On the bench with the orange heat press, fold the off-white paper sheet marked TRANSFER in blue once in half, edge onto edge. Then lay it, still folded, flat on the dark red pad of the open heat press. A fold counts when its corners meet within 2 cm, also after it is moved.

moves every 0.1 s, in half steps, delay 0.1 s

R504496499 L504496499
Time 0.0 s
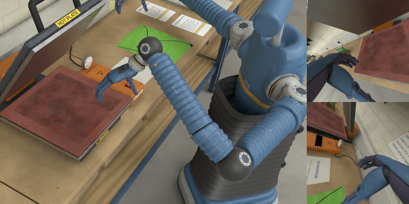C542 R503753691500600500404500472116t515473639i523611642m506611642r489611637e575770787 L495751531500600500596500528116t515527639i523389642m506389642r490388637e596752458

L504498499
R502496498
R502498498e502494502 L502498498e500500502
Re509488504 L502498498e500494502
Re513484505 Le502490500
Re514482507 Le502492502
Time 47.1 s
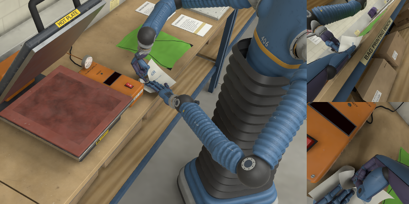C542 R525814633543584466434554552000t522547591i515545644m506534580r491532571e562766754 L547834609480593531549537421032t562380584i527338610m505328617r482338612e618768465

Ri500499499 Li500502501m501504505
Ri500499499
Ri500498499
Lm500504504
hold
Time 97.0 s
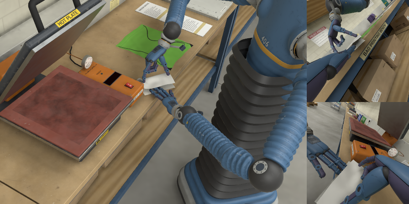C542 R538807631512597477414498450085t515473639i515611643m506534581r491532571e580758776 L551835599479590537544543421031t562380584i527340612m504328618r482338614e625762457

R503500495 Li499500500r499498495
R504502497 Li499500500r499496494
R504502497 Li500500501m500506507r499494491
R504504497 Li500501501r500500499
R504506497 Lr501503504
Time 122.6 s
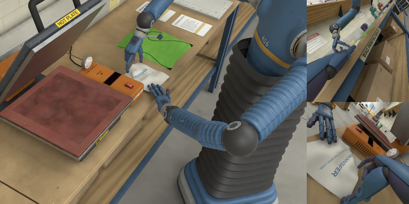C542 R511816661505600496442499418062t515487642i515595642m506534579r491532570e584741785 L545836603486590542526544414031t562380584i527340611m504328618r482336612e597731467

Rt501528504i501477498m500500496r500500496 Lr500501500
Rt501519505i500491498m500500496r500501496
Rt501515501i500505501m500500496
Rt501512499m500500496r500501497
Rt500509499i499507501m501500496r500501497 Lr500500501
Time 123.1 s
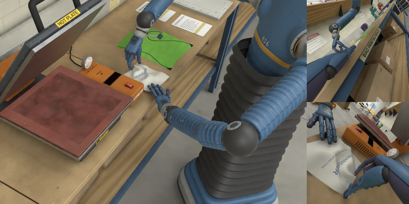C542 R511815661506600497442501418037t515500645i516571641m506534573r491533563e583741785 L545836603486590542527544414031t562380584i527340611m504328618r482337611e597731468

Rt500506500i499507501r500501497
R502506498496500503500t500509502i499502501m500501498
Rt500507501i500501501m500501501r500500501
Rm500500503r500499503
Rt500506501i500502500m500500504r500499504
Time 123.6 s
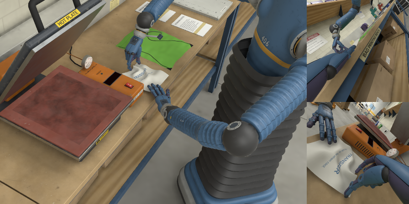C542 R511816661505600496442499418038t515502643i515575642m507535570r491534561e584741785 L545836603486590542527544414031t562380584i527340611m504328618r482337612e597731467

R501502496505500497500m500499504r500499504 Lr500501501
R499498494512500491500t500505501m500499504r500499503e473506479
R498494490519500486500i499502501m500499504r500499503
R498490490525500483500i500503501
R496486491529500482500m500499503r500500502 L504508499
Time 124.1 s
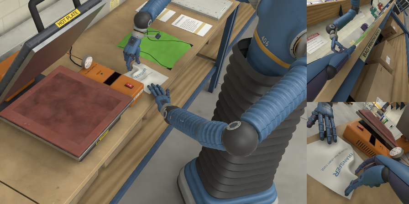C542 R511815660513599506443512419034t515506644i515574641m507535575r491532567e579742782 L544836603486590542527544414031t562380584i527340611m505328618r482337612e597731467

R496486491527500482500t499502500 Lm499515514
R498488492518500488500t500498500i500503501m500499504r500500503
Rt500495499i500506501m500500503 Lr500501500
Rt500491498i500508500m500500503
Rt499490498i500513500m500500502 Li500500501
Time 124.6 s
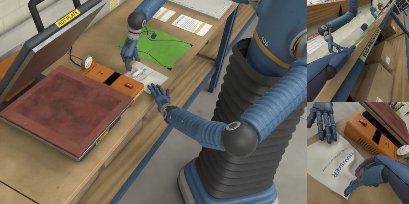C542 R510813660524595521445531422041t516502643i515580642m507535579r491532570e570744774 L544836603486590542526544414031t562380584i527339611m504328617r482338612e597731467

R502498498t499489498i500517499
Rt499489501i500520499
Rt500494500i500519499
Rt500496500i500516500
Rt500497498i500514500 Lr499500501
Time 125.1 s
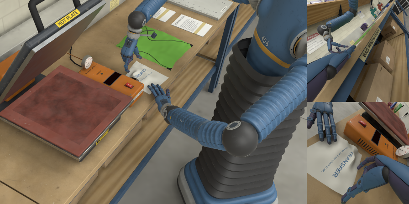C542 R510812660523595520445530422060t515489643i515594641m507534580r491532570e570744774 L545836602486590542527544414032t562380584i527339611m504328617r482338612e597731467

hold
hold
Lm500516515
Lr501500500
Rt500499498 L506508499
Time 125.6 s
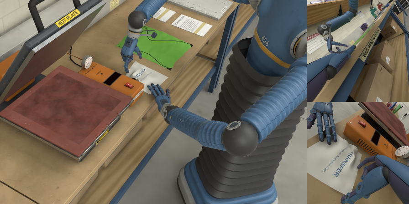C542 R510812660523595520445529422063t515488642i515597642m507534580r491532570e570744774 L545836602486590542527544414032t562380584i527339611m504328617r481337612e597731467

Ri500509499 L509508496i499501501
Ri500509500 L513506493
L515506493
Ri500508500 L515508493m502516516
L512508491m503516516
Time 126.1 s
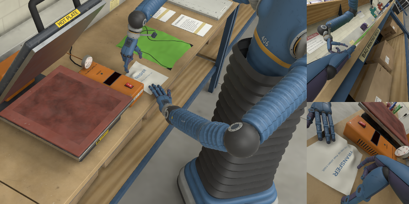C542 R510811660522596519445529422063t515487641i515597642m507534580r491532570e570744774 L547836602487590541527543414032t562380584i526339611m502327617r482337612e598731466

L512508491i501501501m504516516
Ri500507499 L515508493r500501501
Li501502501m504517516
Ri500506500 Lm505517516
Li501502502
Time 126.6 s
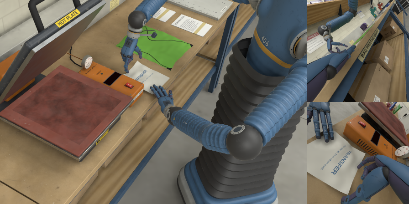C542 R510812659522595519445529422063t515487641i515598642m507534580r491532570e570744774 L548836600487590541528543414032t562380584i527339610m502327617r482337611e600732465

Ri499505500 Lm506518517
L507508496r500502502
R510506500i499505500 L514508497m507518517
R520506500i499504500 L522508497r499502502
R526506499 L530508498i501502502
R529506500i500501500 L532508497m508518517
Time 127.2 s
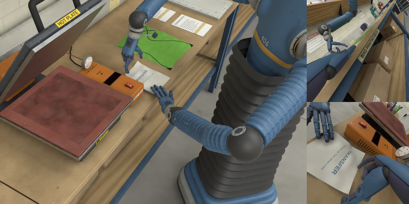C542 R512811659522596519445529422064t515487641i514599642m507534580r491532570e571744775 L549836600487590541528543414032t562380584i527339610m502327617r482337612e602733463

R529506500 L530508498i501501502m508519517
R527506501i501499501 L530508498i501501503m509519517r499502502
R527506501i501498501 L528508498
R527506501i501497501 L529508500m509518517
R521506502i500497501 L522500499i500500499m509518517r499501502
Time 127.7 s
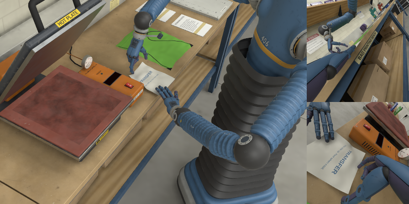C542 R518811659522596519445529422064t515487641i515599642m507534580r491532570e573743777 L556835600487590541528543414031t562380584i528340612m503328618r482338612e608738459

Ri500497501 L514492499i500499498m510518516
Ri500497501 L508482500i499499499r500500501
L506474501493504497500r501499499
L506480501i499500500m506511510
Ri499498500 Li500499498m503506505
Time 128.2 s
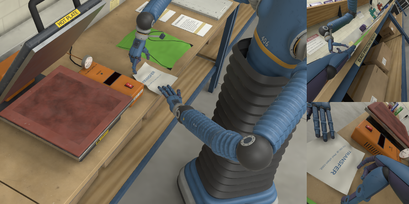C542 R520812658522596519445529422063t515487641i516596642m507534580r491532570e573743777 L558832600488591540528542414027t562380584i528339611m509337627r481338614e608735459

Ri499497500 L504498499i500498497m500501501
Li500497496m498498499
Li500497497m497496497
Ri499499501 Lm497495495
Lm496493493
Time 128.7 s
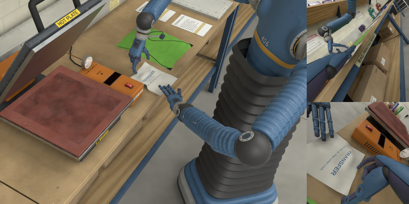C542 R520812659523595520445529422062t515487641i515594642m507534580r491532570e573743777 L558831600489592539528540413026t562380584i527340613m509337628r482337613e606732459

Ri499500501 Li500499498m497493492
Li500500499m497494494
Ri499501500 Li500501500
Li500501501
hold
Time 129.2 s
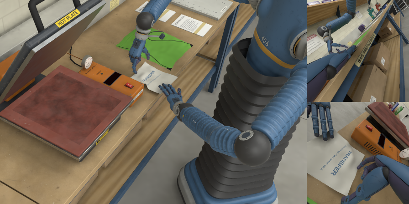C542 R520812659523595520445529422062t515487641i515594642m507534580r491532570e573743777 L558831600489592538527540412032t562380584i527339611m504327617r482337613e606732459

L504494499
Ri499502500 L505484497
L509476494
L513472493
L517474492
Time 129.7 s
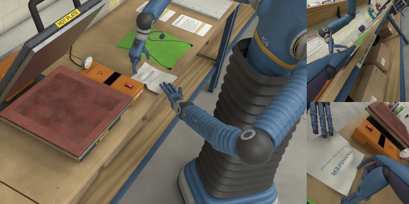C542 R520812659523595520445529422062t515487641i515594642m507534580r491532570e573743777 L560827599489592538527540412031t562380584i527339611m504327618r482337613e607729458

L520476490
Ri499503501 L527480490502498502500
L534488495505492503500
L540498498507486503500
L539502500509484502500
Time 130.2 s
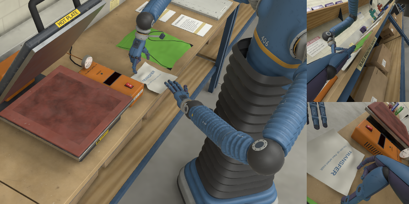C542 R520812659523595519445529422062t515487641i515594643m507534580r491532570e573743777 L567824597485591540532542415031t562380584i527339611m504327618r482337613e622740451

Ri499504500 L535504503509484504500e589600485
L523502501505490503500e556562494
Le522524499
hold
hold
